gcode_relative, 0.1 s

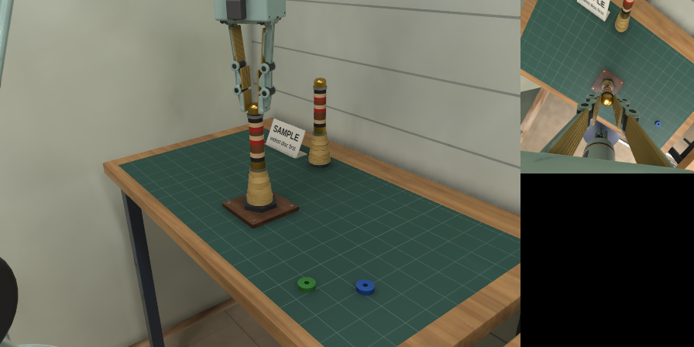R 314 -615 1060, 0 0 -100, -90 -43 0, 30. Camera -501 -74 1343, 75 -50 -42, -57 -82 -4

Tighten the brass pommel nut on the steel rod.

G91 G1 X0.0 Y0.0 Z0.0 A0.0 B0.0 C-8.9 S18.3
